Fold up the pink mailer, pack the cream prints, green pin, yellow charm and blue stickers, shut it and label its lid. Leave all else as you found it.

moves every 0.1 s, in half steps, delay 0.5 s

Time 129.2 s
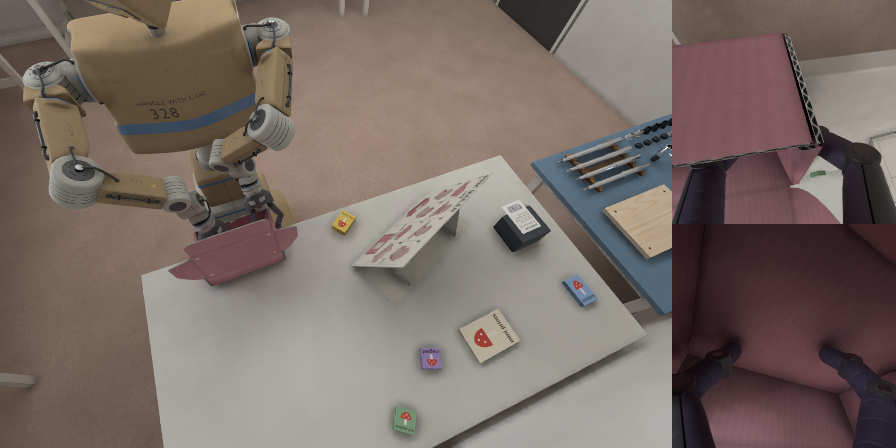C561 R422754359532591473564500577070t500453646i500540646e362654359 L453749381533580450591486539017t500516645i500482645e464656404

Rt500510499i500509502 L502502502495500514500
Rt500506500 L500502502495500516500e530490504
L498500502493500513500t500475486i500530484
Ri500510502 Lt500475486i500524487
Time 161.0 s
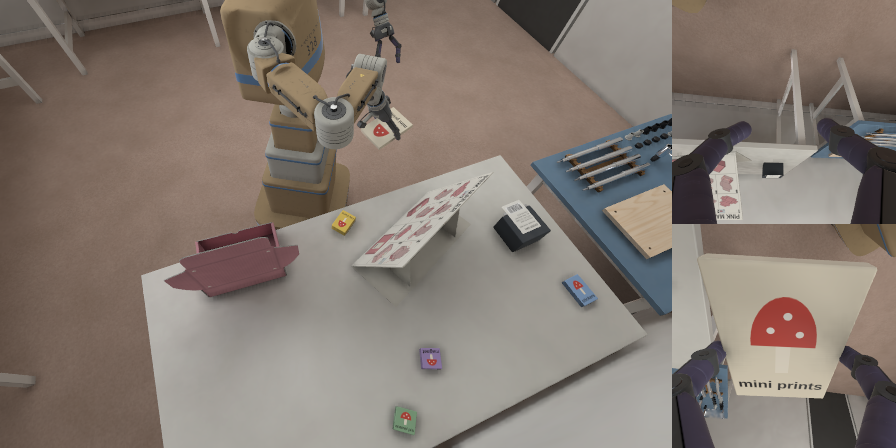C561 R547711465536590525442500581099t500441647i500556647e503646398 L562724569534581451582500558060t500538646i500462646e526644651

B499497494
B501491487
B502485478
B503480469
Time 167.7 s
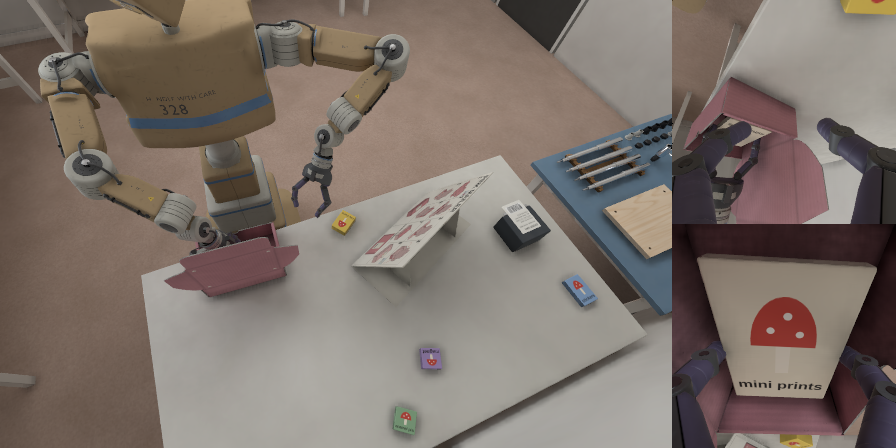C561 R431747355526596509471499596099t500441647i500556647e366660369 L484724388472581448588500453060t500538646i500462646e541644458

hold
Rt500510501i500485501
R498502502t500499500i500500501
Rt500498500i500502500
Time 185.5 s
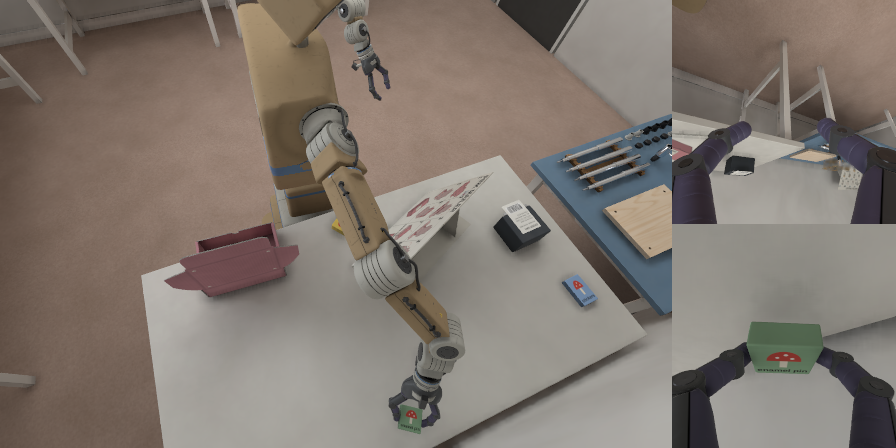C561 R554742246490583445598499482048t500467646i500532646e526650309 L553724524551581470550500586060t500538646i500462646e485644584

R548444570500462494500
R546444570500462494500
R546444574500462494500
R546448574500464494500
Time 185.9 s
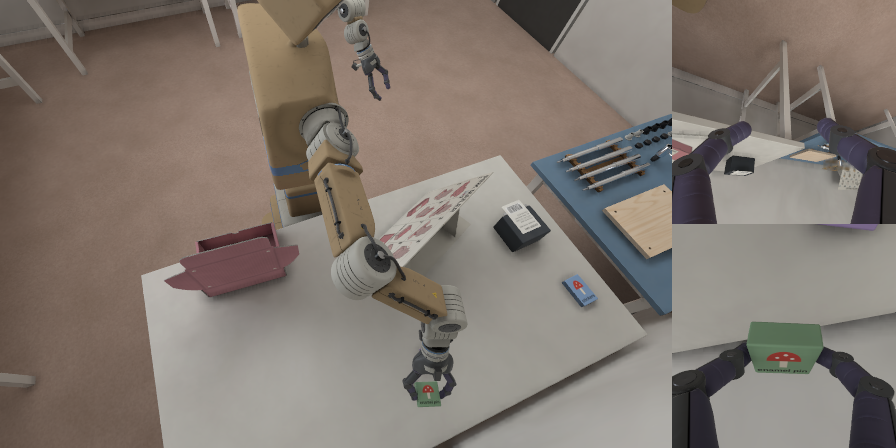C561 R563731258505583444600498505048t500467646i500532646e515642306 L553724524551581470550500586060t500538646i500462646e485644584

R546446576498464494500
R542448578498462494500
R540450579498462494500
R538452579498464494500
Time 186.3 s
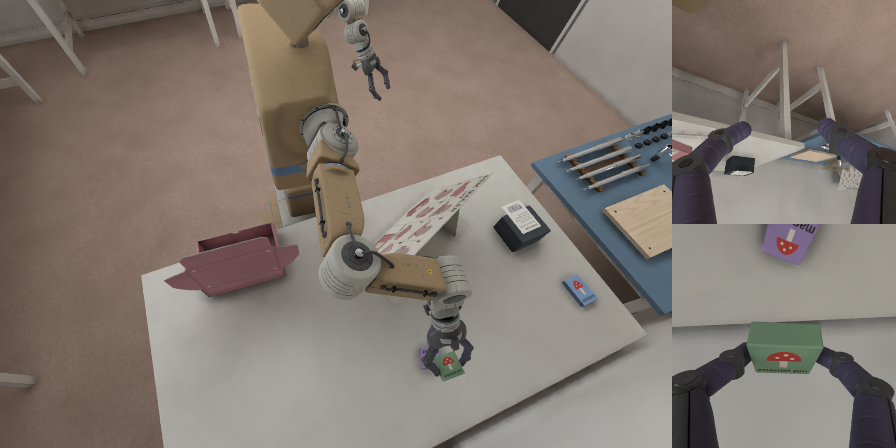C561 R576717275525582449593494536048t500467646i500532646e509639305 L553724524551581470550500586060t500538646i500462646e485644584

R538452581498464494500
R534454581498464494500e516492503
R531456585499462492500e516494503
R529458589497462492500
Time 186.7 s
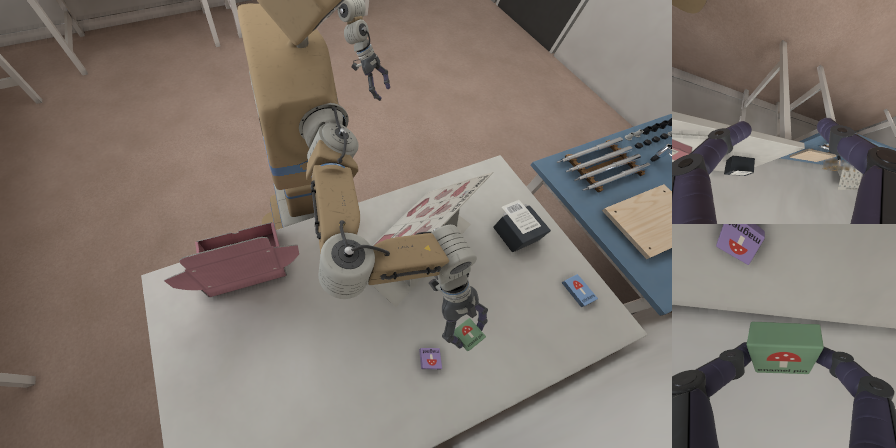C561 R587705292542580457579490560048t500467646i500532646e508638305 L553724524551581470550500586060t500538646i500462646e485644584

R529458589497464492500
R527460590499464492500
R525462592497462492500
R520464594497462492500
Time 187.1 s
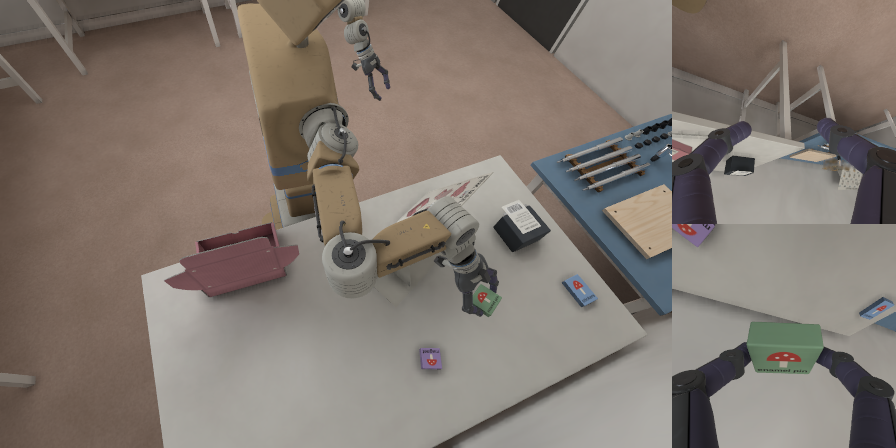C561 R596694309556577469560489579048t500467646i500532646e511637306 L553724524551581470550500586060t500538646i500462646e485644584

R519466592497464492500
R517468588497466492500
R515472582499470492500e543508518
R515470588497468492500
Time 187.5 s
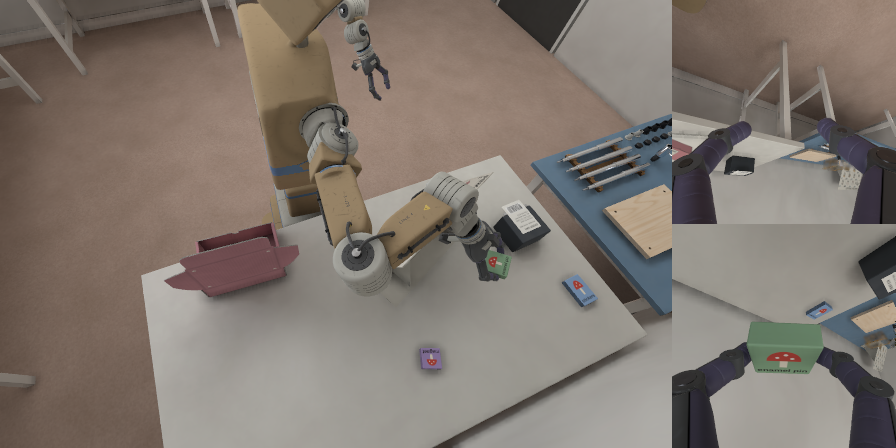C561 R603684329567573484535488593048t500467646i500532646e517639307 L553724524551581470550500586060t500538646i500462646e485644584

R515468591497466492500
R514468595497466490500
R514468597495464490500
R513468591495466490500e530468523 Le502500500
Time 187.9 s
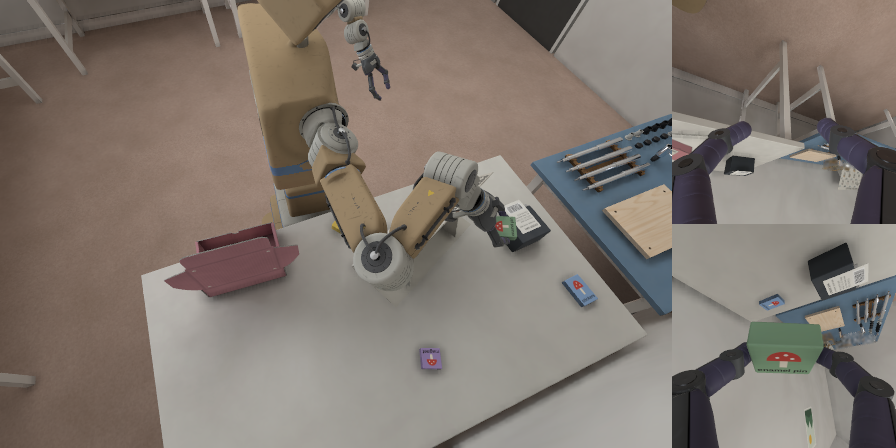C561 R608677349573568501508490599048t500467646i500532646e527642309 L553724524551581470550500586060t500538646i500462646e485644584

R513470583497470490500e521460518
R509474567497474492500e521476518
R508482553498478494500e519488518
R505488533500486496500
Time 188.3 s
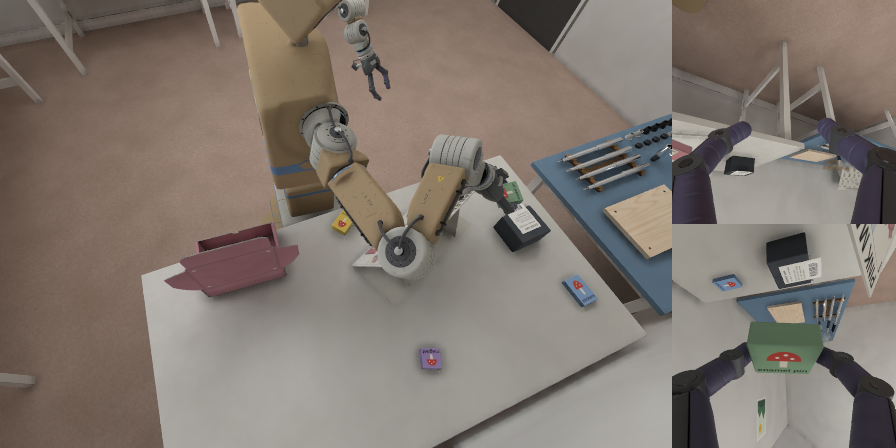C561 R612670370575564518483493598048t500467646i500532646e539643315 L553724524551581470550500586060t500538646i500462646e485643584

R499496512
R496498502500500498500
hold
R498502500
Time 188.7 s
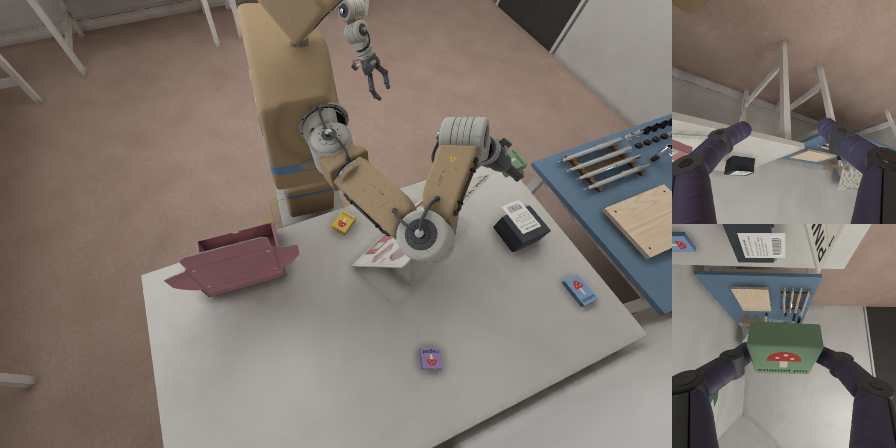C561 R615663388573560532461499592048t500467646i500532646e546637320 L553724524551581470550500586060t500538646i500462646e485643584

B499500499
B497499494
B495498486
B492498479
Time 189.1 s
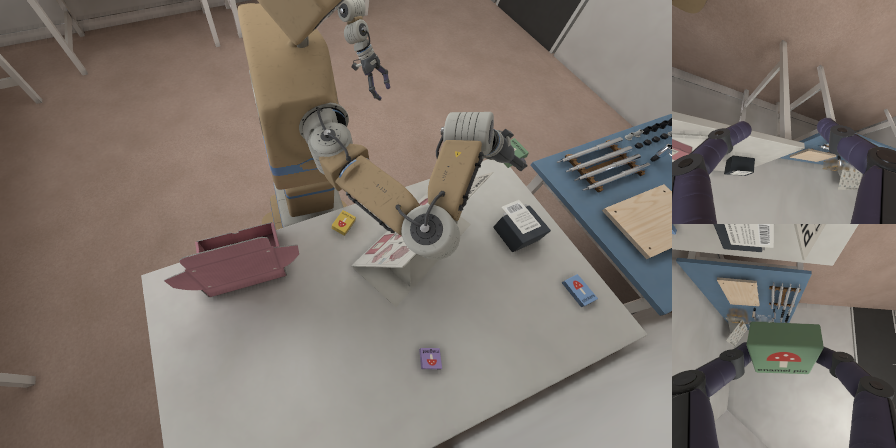C561 R616661393572559536455500589048t500467646i500532646e547636321 L553724524551581470550500586060t500538646i500462646e484643584

B489497473
B487496466
B485495460
B482495453
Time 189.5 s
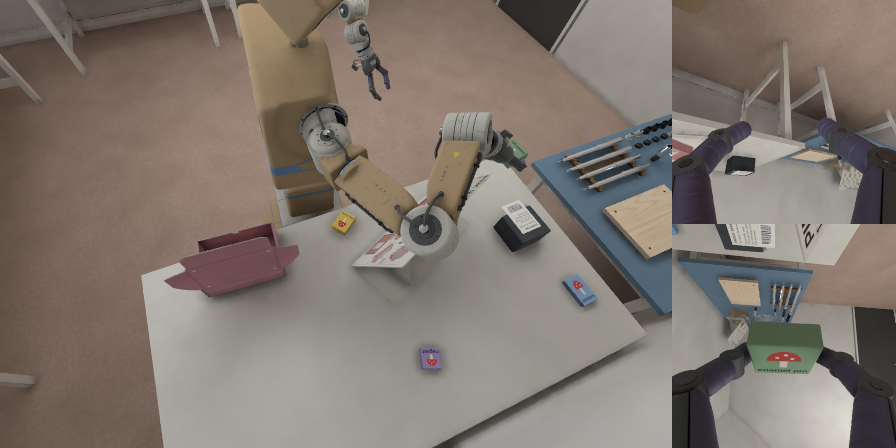C561 R615661392573559536456500590048t500467646i500532646e546636320 L553724523551581470551500586060t500538646i500462646e485644584

B479494447
B477493442
B475493438
B473493433
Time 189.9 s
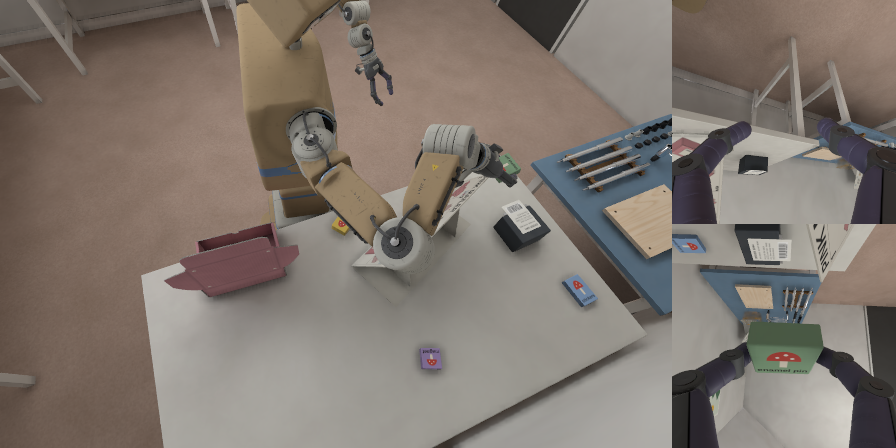C561 R607661378575559530463500593048t500467646i500532646e532636313 L555724515548581466558500582060t500538646i500462646e492644580

B472493429
B471493426
B469492421
B468492420
